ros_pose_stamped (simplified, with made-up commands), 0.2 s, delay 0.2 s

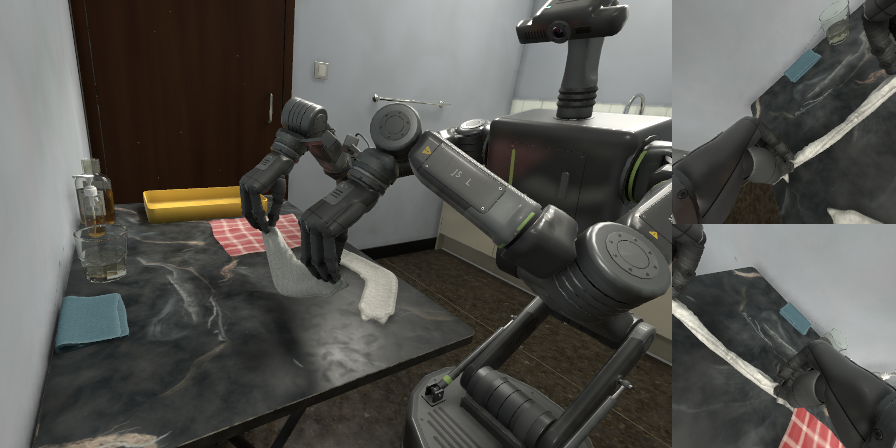R 632 -218 859, -7 -1 -100, 98 20 -7, 0, tips 15 38 125, 22 52 126, 4 52 126, -12 47 122, -28 49 110. L 615 -6 860, -7 0 -100, -100 4 7, 0, tips 14 -39 125, 21 -51 126, 3 -51 125, -12 -47 122, -27 -49 109. Base. Camera 861 421 1103, -49 -81 -33, -87 49 8
right_pose: {position: {x: 0.6320, y: -0.2178, z: 0.8590}, orientation: {x: -0.633, y: -0.773, z: 0.026, w: 0.022}}
right_gripper: {position: 0.0000}
right_thumb: {thumb_x: 0.0148, thumb_y: 0.0382, thumb_z: 0.1254}
right_index: {index_x: 0.0217, index_y: 0.0516, index_z: 0.1258}
right_middle: {middle_x: 0.0039, middle_y: 0.0519, middle_z: 0.1258}
right_ring: {ring_x: -0.0125, ring_y: 0.0473, ring_z: 0.1220}
right_little: {little_x: -0.0281, little_y: 0.0494, little_z: 0.1096}
left_pose: {position: {x: 0.6146, y: -0.0064, z: 0.8598}, orientation: {x: 0.692, y: -0.721, z: -0.025, w: 0.025}}
left_gripper: {position: 0.0000}
left_thumb: {thumb_x: 0.0143, thumb_y: -0.0386, thumb_z: 0.1254}
left_index: {index_x: 0.0210, index_y: -0.0512, index_z: 0.1257}
left_middle: {middle_x: 0.0033, middle_y: -0.0508, middle_z: 0.1251}
left_ring: {ring_x: -0.0124, ring_y: -0.0465, ring_z: 0.1219}
left_little: {little_x: -0.0272, little_y: -0.0487, little_z: 0.1094}
base: {forward: 0.0000, left: 0.0000, turn_left: 0.000}

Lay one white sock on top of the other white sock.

right_pose: {position: {x: 0.5651, y: -0.2168, z: 0.8594}, orientation: {x: -0.666, y: -0.743, z: 0.052, w: 0.049}}
right_gripper: {position: 0.0005}
right_thumb: {thumb_x: 0.0168, thumb_y: 0.0560, thumb_z: 0.1190}
right_index: {index_x: 0.0204, index_y: 0.0420, index_z: 0.1220}
right_middle: {middle_x: 0.0040, middle_y: 0.0472, middle_z: 0.1235}
right_little: {little_x: -0.0280, little_y: 0.0493, little_z: 0.1096}
left_pose: {position: {x: 0.5660, y: -0.0082, z: 0.8600}, orientation: {x: 0.657, y: -0.751, z: -0.053, w: 0.049}}
left_thumb: {thumb_x: 0.0165, thumb_y: -0.0566, thumb_z: 0.1192}
left_index: {index_x: 0.0205, index_y: -0.0425, index_z: 0.1224}
left_middle: {middle_x: 0.0039, middle_y: -0.0471, middle_z: 0.1235}
left_ring: {ring_x: -0.0124, ring_y: -0.0472, ring_z: 0.1219}
left_little: {little_x: -0.0271, little_y: -0.0492, little_z: 0.1094}
base: {forward: 0.0000, left: 0.0002, turn_left: 0.000}
